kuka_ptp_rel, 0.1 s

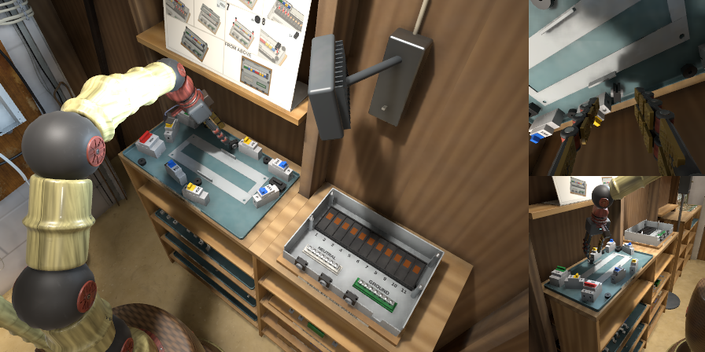R joints -24 8 29 81 -25 50 67, 664 183 91, 35 -20 -92, 49 87 0, 53. Torso joints 14. Base. Camera 65 -386 919, 51 35 -79, 55 -84 -1

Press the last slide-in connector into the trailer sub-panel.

; hold
